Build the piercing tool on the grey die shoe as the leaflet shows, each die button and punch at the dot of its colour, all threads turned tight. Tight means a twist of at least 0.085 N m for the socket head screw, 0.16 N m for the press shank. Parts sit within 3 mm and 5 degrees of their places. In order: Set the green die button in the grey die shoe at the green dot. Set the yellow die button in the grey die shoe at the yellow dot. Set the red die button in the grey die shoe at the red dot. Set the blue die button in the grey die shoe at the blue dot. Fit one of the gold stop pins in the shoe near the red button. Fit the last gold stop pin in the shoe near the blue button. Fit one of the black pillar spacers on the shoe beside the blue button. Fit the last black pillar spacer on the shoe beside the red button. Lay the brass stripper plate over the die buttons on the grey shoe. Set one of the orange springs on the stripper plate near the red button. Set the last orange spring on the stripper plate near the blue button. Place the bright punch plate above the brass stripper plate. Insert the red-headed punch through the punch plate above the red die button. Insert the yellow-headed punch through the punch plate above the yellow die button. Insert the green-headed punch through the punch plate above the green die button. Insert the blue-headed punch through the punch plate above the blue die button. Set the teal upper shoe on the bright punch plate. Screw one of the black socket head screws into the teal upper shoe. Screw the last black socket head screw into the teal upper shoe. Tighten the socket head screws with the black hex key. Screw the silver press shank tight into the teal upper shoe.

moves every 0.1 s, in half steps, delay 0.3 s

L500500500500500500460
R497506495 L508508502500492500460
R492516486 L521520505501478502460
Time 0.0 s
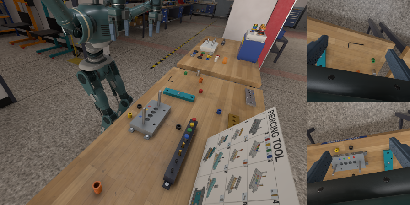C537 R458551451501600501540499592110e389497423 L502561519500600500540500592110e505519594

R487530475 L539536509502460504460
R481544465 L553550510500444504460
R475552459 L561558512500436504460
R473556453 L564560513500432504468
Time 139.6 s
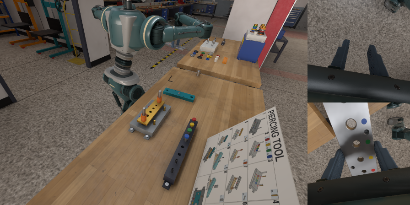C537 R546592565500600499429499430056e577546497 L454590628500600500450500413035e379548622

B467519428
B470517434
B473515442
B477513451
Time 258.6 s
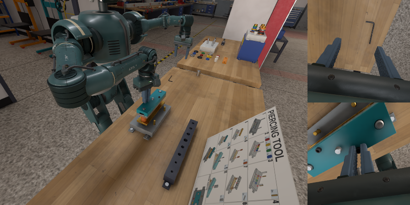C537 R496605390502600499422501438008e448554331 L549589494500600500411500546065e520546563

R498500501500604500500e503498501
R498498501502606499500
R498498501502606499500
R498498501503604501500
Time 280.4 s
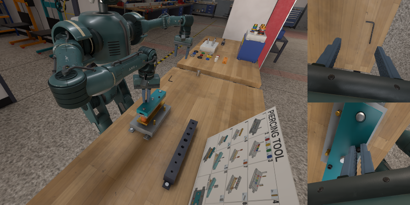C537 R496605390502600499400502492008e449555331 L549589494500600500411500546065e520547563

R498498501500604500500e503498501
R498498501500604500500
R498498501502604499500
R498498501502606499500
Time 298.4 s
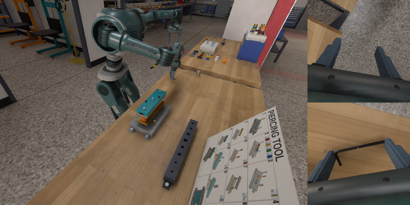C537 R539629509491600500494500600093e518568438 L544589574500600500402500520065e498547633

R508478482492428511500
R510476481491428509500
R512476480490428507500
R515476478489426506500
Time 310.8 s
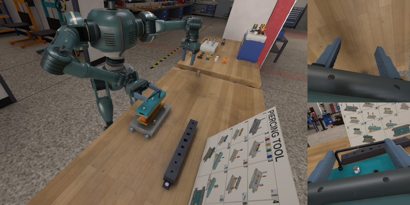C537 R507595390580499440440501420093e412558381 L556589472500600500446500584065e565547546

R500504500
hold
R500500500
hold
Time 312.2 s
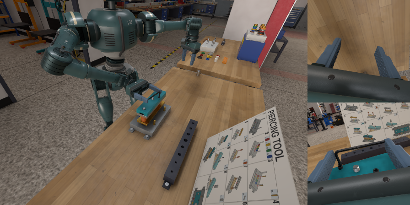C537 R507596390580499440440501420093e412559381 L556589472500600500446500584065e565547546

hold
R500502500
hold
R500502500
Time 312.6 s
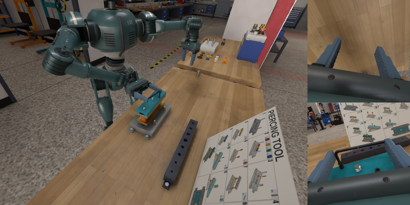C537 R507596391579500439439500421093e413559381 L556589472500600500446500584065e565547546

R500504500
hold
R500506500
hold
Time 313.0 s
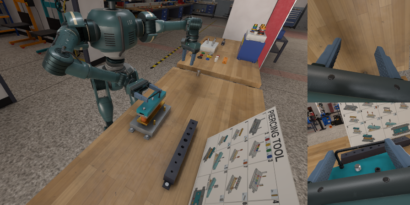C537 R507596391579500439439500421093e413559381 L556589472500600500446500584065e565547546

R500500500
hold
hold
hold
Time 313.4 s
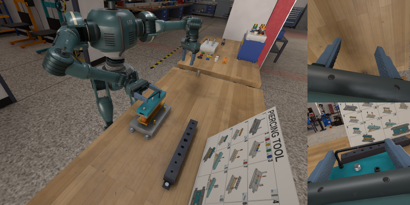C537 R507596391579499439439501421093e413560381 L556589472500600500446500584065e565547546

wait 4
R500500500
hold
R500502500
hold
hold
R500502500
R500502500
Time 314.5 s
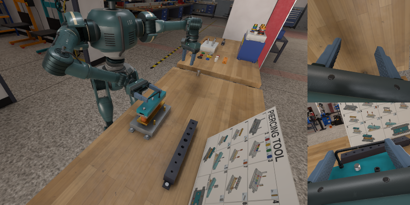C537 R507596391579500439439500421093e413560381 L556589472500600500446500584065e565547546

hold
hold
R496498502500512500500
R494498506500524500500
R492500507500528500500
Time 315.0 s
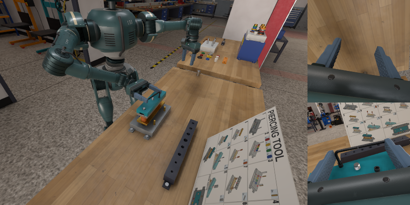C537 R507597391579500439439500421093e413560381 L556589472500600500446500584065e565547546

R495500507497524499500
R497500506497522499500
R497500504500518500500
R499500503500514500500
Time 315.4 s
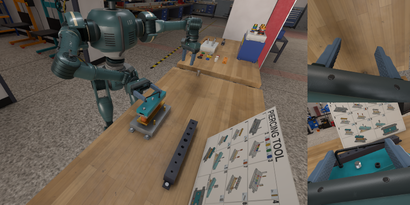C537 R505597392568500427427500432093e418564383 L556589472500600500445500584065e565547546

R499500503500512500500
R501500502500508500500
hold
hold
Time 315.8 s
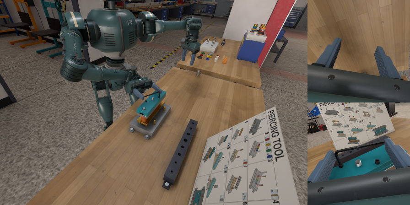C537 R504597393558500419419500442093e423568386 L556589472500600500446500584065e565547546

R504500498500498500500
R504500498500494500500
R504496498499494498500
R503490496499494498500
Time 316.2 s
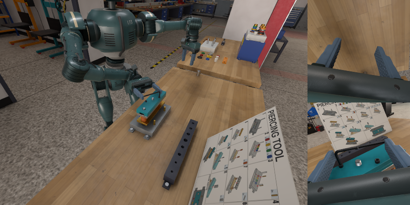C537 R504597393557500418418500443093e424569387 L556589472500600500446500584065e565547546

R491474487
R474462473502496499500
R452462453e427452469
R435468435500494500500e401448472
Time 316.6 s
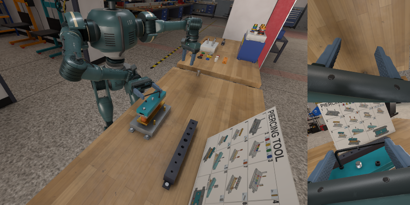C537 R504595393560499420420500440093e423567386 L556589472500600500446500584065e565547546

R427476428500494500500e384452479
R428486430502494499500e383462490
R444500446
R463510465500498500500
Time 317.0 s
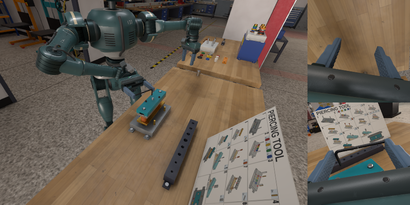C537 R493588381563500423423500437093e408558380 L556589472500600500445500584065e565547546

R484508483
R494504494
hold
hold
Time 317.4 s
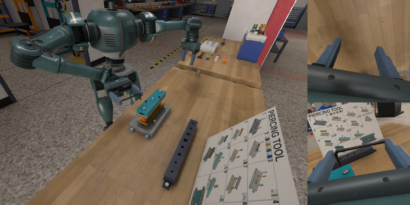C537 R482588371565500424424500435093e388553379 L556589472500600500446500584065e565547546

hold
R500500500500498500500 B497505501
B492513502
B488521502
B487524503
B488521503
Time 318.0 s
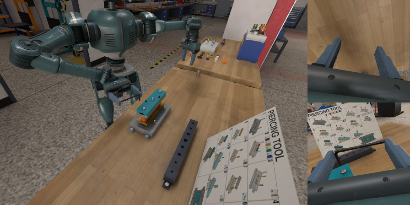C537 R483588371566500425425500434093e387553380 L556589473500600500445500584065e565547547

B492514502
hold
hold
hold
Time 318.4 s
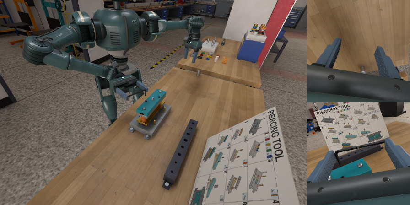C537 R489588381567500426426500433093e393553389 L561589483500600500445500583065e570547557

hold
hold
hold
hold
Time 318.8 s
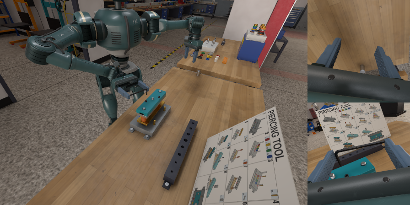C537 R489588382567500426426500433093e394553390 L562589484500600500445500583065e570547558

R498512501
R496524502
R497528499
R499526498e498522501
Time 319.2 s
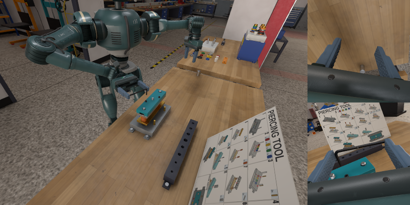C537 R489588382567500426426500433093e394553390 L562589484500600500445500583065e570547558

R500518500e496516500
Re498508501
hold
hold
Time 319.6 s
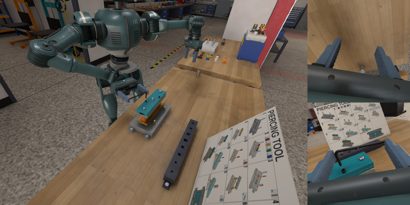C537 R489593382567500426426500433093e394557391 L562589485500600500445500583065e570547558

hold
R503504501
R504506503
R504506503
R503504501
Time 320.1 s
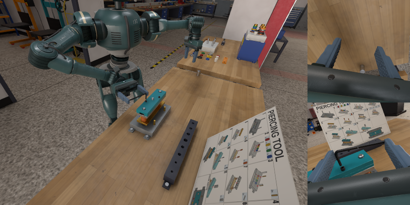C537 R489594382567500426426500433093e394558391 L562589485500600500445500583065e570547558

R500504500
hold
R499502498
R500502500
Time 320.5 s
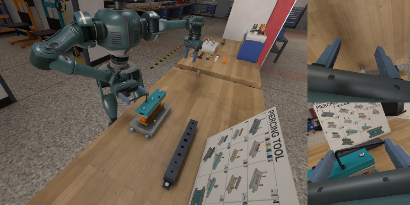C537 R490595383567500426426500433093e395559391 L562589485500600500445500583065e570547558

R500504500
R500504500
hold
R500504500
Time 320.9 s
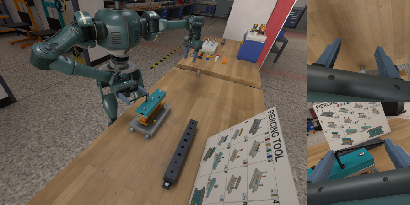C537 R490596383567500426426500433093e395559391 L562589485500600500445500583065e570547558

R500504500501500502500
R500500500500500500500
R500500500501500502500
hold
hold
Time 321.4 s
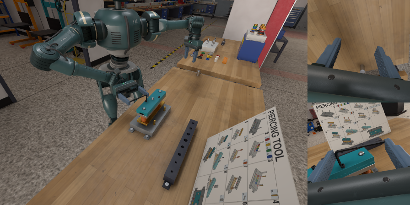C537 R490596383567499426426501433093e395560391 L562589485500600500445500583065e570547558

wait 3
R499500498
R499498498500502500500
R498498496
R499500498
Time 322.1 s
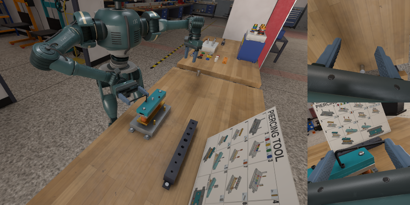C537 R490596383567500426426501433093e395559391 L562589485500600500445500583065e570547558

hold
R499502498
hold
R500502500
R500502500
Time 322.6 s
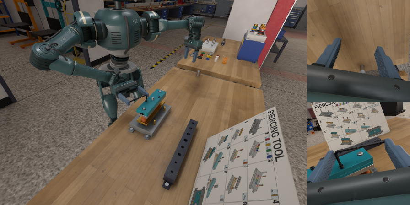C537 R489596382566500425425501434093e395559391 L562589485500600500445500583065e570547558

R500504500
hold
R500504500
hold
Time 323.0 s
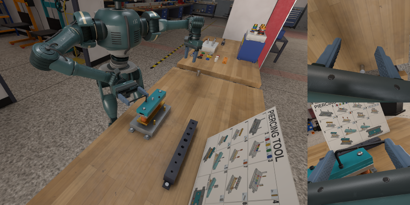C537 R489596382566500425425501434093e395560391 L562589485500600500445500583065e570547558

hold
R500500500500502500500
R496500502500512500500
R494500506497522499500
